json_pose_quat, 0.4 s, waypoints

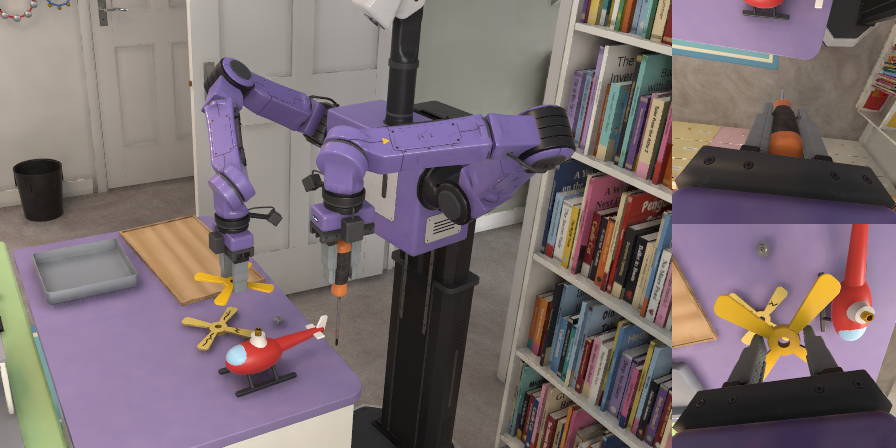R 474 7 156, -1 -1 -100, 7 100 -1, 49. L 444 321 320, -1 0 -100, -98 17 1, 30. Base. Camera 1111 1177 939, -55 -71 -44, -81 59 4
{"right": {"position": [0.474, 0.007, 0.156], "rotation": [0.004, -0.037, -0.999, 0.006], "gripper": 0.049}, "left": {"position": [0.444, 0.321, 0.320], "rotation": [0.002, 0.643, -0.766, -0.001], "gripper": 0.030}, "base": [0.000, 0.000, 0.000]}

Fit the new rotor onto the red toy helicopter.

{"right": {"position": [0.503, 0.109, 0.158], "rotation": [0.000, -0.044, -0.999, 0.002], "gripper": 0.039}, "left": {"rotation": [0.003, 0.643, -0.766, -0.001], "gripper": 0.020}}
